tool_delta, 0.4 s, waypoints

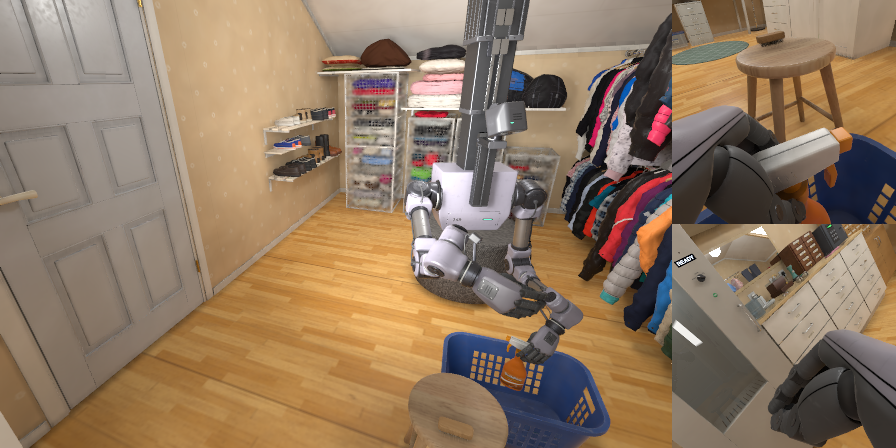R 447 452 613, 95 31 8, 9 0 -100, 0, tips 12 41 124, 21 51 125, 5 51 126, -11 51 122, -29 52 109. L 687 963 955, -38 88 27, 59 1 80, 24, tips 15 -27 124, 22 -67 126, 5 -65 125, -12 -59 122, -31 -61 109. Base. Camera 1394, -1 40 92, 100 2 0

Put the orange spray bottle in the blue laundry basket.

R500501500500500500500t500503499i500499500m500498499r500500500l500501500 L475537605502498492485t507460482i498528489m500514494r500500500l500499500 B500501500
